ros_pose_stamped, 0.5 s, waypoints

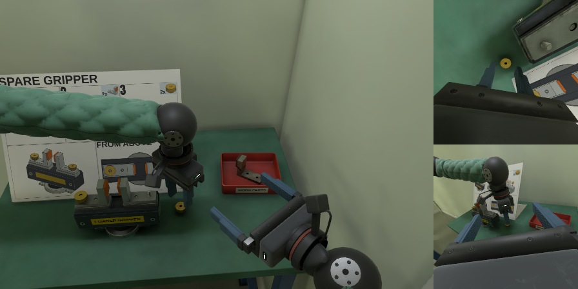R 551 -247 1076, 66 75 -7, 75 -66 4, 110. L 652 -101 929, 0 0 -100, 52 86 0, 40. Camera 160 -253 1539, 74 10 -66, 15 -99 2
right_pose: {position: {x: 0.5515, y: -0.2466, z: 1.0762}, orientation: {x: -0.660, y: -0.317, z: -0.627, w: 0.268}}
right_gripper: {position: 0.1100}
left_pose: {position: {x: 0.6519, y: -0.1009, z: 0.9295}, orientation: {x: -0.268, y: -0.963, z: 0.000, w: 0.001}}
left_gripper: {position: 0.0403}

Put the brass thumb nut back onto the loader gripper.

right_pose: {position: {x: 0.5517, y: -0.2467, z: 1.0762}, orientation: {x: -0.660, y: -0.316, z: -0.627, w: 0.268}}
left_pose: {position: {x: 0.6509, y: -0.1010, z: 0.8964}, orientation: {x: -0.269, y: -0.963, z: 0.000, w: 0.000}}
